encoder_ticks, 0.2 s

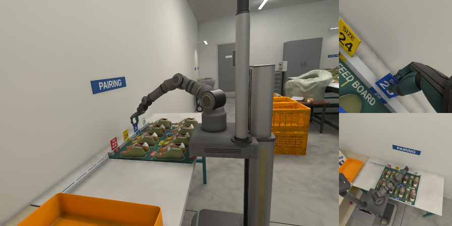R joints 39 62 24 63 -2 22 -33, 648 -212 72, 5 -2 -100, 100 1 5, 0, tips 13 33 105, 18 45 106, 4 45 105. Torso joints 586. Base. Camera 40 928 464, 27 -93 -24, -96 -25 -9
2487,2751,2322,2763,2025,2303,1673,0,13,33,105,18,45,106,4,45,105,586,0,0,2048

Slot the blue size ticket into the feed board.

2503,2768,2343,2752,2032,2309,1657,0,14,38,104,18,42,104,4,43,104,586,0,0,2048
